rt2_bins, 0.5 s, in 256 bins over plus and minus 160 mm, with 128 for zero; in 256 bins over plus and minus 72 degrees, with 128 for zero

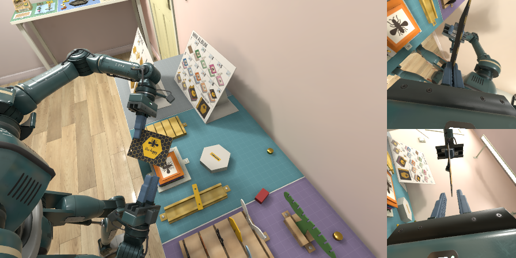R 403 -99 156, 61 62 50, -47 -23 85, 26. L 410 38 213, -50 -71 -50, -37 -35 86, 2. Base. Camera 434 -433 711, 22 62 -75, 91 -40 -7

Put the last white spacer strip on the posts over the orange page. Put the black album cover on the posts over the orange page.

0 129 130 127 138 134 133 194 128 128 128 128 128 128 255 128 128 128
